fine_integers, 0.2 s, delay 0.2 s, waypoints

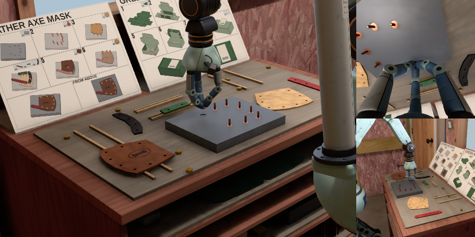R 412 68 70, 0 0 -100, 82 58 0, 1, tips 0 -9 146, 7 4 146, -7 4 146. Base. Camera -636 973 630, 72 -57 -40, -63 -77 -4
41166,6808,6984,-14471,-27881,-12,66,0,-851,14586,748,408,14605,-704,371,14567,0,0,0

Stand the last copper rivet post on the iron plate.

41166,6808,5584,-14501,-27954,-81,0,0,-355,14324,-12,-25,14153,19,70,14180,7,8,1
